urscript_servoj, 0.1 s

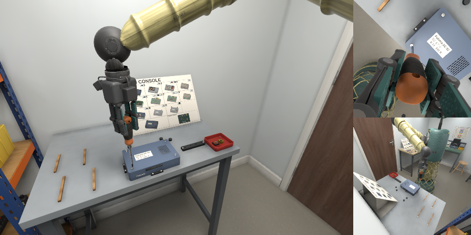R joints 124 32 48 104 115 65 51, 732 -136 222, -1 -1 -100, 7 -100 1, 31. Torso joints 666. Base. Camera 329 110 472, 57 -70 -44, -77 -63 1
servoj([2.1674, 0.5639, 0.8428, 1.8226, 2.0046, 1.1361, 0.8984])
rq_move(185)
set_torso([0.666])
set_base([0.000, 0.000, 0.0000])

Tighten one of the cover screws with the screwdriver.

servoj([2.1254, 0.5920, 0.9025, 1.8206, 1.9653, 1.1825, 0.4456])
rq_move(206)
set_base([0.000, 0.000, -0.0003])
